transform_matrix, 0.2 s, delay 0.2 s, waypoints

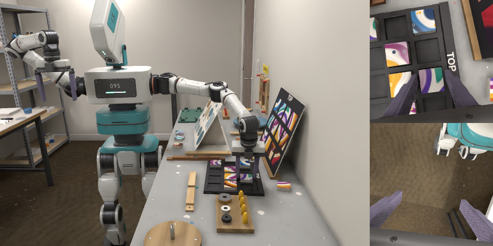R 306 -212 368, 0 0 -100, 0 100 0, 128. L 428 602 34, -25 3 -97, 12 99 0, 60. Base. Camera 1534 380 633, -95 -3 -31, -2 100 -4
right matrix: -1.000 0.000 0.001 0.306 0.000 1.000 0.000 -0.212 -0.001 0.000 -1.000 0.368; gripper: 0.128
left matrix: -0.961 0.117 -0.251 0.428 0.114 0.993 0.025 0.602 0.252 -0.004 -0.968 0.034; gripper: 0.060
base: 0.000 0.000 0.000

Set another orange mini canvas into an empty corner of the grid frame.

left matrix: -0.959 0.127 -0.255 0.428 0.123 0.992 0.032 0.601 0.257 0.000 -0.966 0.037; gripper: 0.055
base: -0.001 0.000 0.000
